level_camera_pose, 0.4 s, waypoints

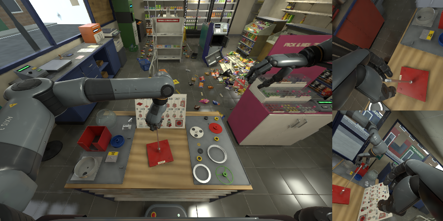R 360 239 387, -40 91 8, -90 -41 17, 35, tips 17 21 124, 26 72 125, 6 72 124, -13 41 67. L -49 445 349, 15 95 28, 47 -31 82, 21, tips 17 -28 123, 25 -66 125, 6 -66 124, -13 -41 66. Base. Head 0 46. Camera 812, 0 72 70, 100 0 0
R590560347460591508410459517035t500500500i500500500m500500500r500500500 L488611337515595528547469582021t500500500i500500500m500500500r500500500 B500500500 E500500

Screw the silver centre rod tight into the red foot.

Rt500499500 L487611337490595530468469589021t500501500i500500499
